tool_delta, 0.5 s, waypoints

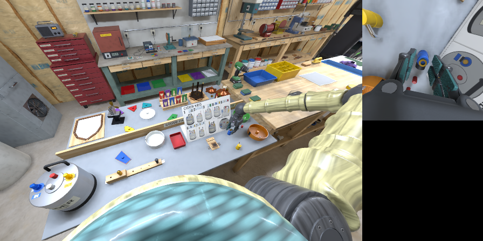R 413 799 613, -1 100 0, -55 0 84, 41. Base. Head -20 48. Camera 860, 0 75 67, 100 0 0

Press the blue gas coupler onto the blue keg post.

R501500541499500500460 B500500500 E501500
